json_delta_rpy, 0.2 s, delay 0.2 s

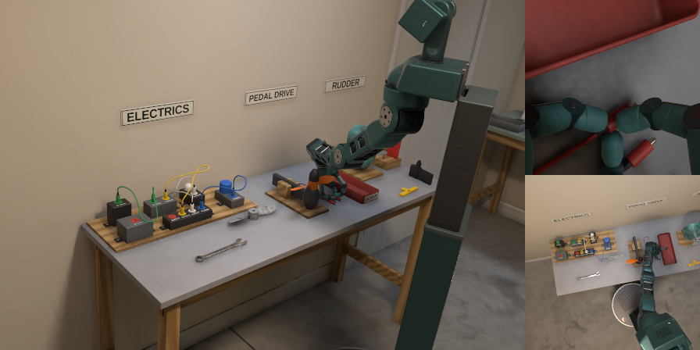R 334 -403 807, -54 8 -84, -27 93 27, 11, tips 0 -14 137, 11 6 137, -13 7 137. Base. Camera -169 1564 1773, 36 -84 -41, -90 -43 9

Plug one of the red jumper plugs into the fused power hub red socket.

{"arm": {"position": {"x": 0.3, "y": -0.1, "z": 0.6}, "grip": 0.00}}
